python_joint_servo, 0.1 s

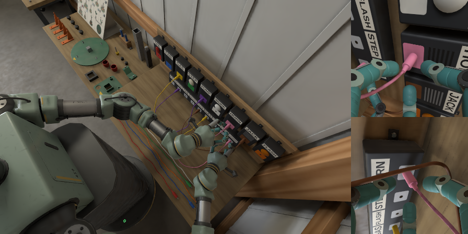R joints 38 53 -62 98 7 -35 -78, 635 -296 62, 89 19 -42, -46 32 -83, 35, tips 0 -27 148, 23 14 148, -20 12 147. L joints 65 -15 -84 69 23 -86 -42, 634 -230 181, 90 -20 -39, 44 46 77, 31, tips 0 24 147, 20 -12 146, -20 -11 147. Torso joints 415. Base. Camera 298 -285 894, 28 30 -91, 76 -65 2
right.servo_j([0.662, 0.924, -1.086, 1.703, 0.121, -0.603, -1.354])
right.gripper.move(0.035)
right.move_thumb(0.000, -0.027, 0.148)
right.move_index(0.023, 0.014, 0.148)
right.move_middle(-0.020, 0.012, 0.147)
left.servo_j([1.132, -0.265, -1.464, 1.211, 0.394, -1.508, -0.739])
left.gripper.move(0.031)
left.move_thumb(0.000, 0.024, 0.147)
left.move_index(0.020, -0.012, 0.146)
left.move_middle(-0.020, -0.011, 0.147)
torso.move(0.415)
base.move(0.000, 0.000, 0.000)

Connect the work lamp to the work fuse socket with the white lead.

right.servo_j([0.741, 1.062, -1.161, 1.931, 0.351, -0.745, -1.371])
right.gripper.move(0.031)
right.move_thumb(0.000, -0.024, 0.147)
right.move_index(0.020, 0.012, 0.147)
right.move_middle(-0.021, 0.012, 0.147)
left.servo_j([1.117, -0.219, -1.358, 1.467, 0.620, -1.747, -0.768])
left.move_thumb(0.000, 0.023, 0.146)
left.move_index(0.020, -0.011, 0.146)
left.move_middle(-0.020, -0.012, 0.147)
